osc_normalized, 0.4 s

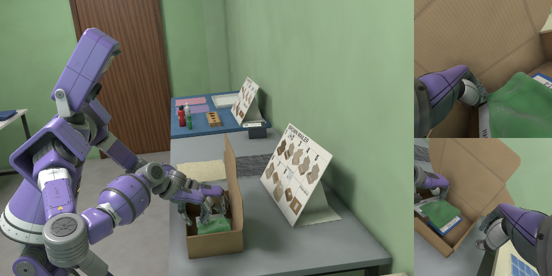R 449 -217 163, 9 2 -100, 98 19 9, 24, tips 15 27 124, 21 67 126, 4 66 125, -12 67 122. L 555 12 46, 35 0 -94, -94 -1 -35, 0, tips 13 -45 123, 21 -49 125, 5 -50 127, -13 -47 122. Base. Camera 456 -1231 779, 5 94 -33, 99 -8 -9

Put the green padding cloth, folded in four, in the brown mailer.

[0.000, 0.000, 0.000, 0.000, 0.000, 0.000, 0.50, 0.000, 0.000, 0.000, 0.000, 0.000, 0.000, 0.000, 0.000, 0.000, 0.000, 0.000, 0.000, 0.016, 0.002, -0.004, 0.000, -0.026, -0.001, 1.00, 0.000, 0.000, 0.000, 0.000, 0.000, 0.000, 0.000, 0.000, 0.000, 0.000, 0.000, 0.000, 0.000, 0.000, 0.000]
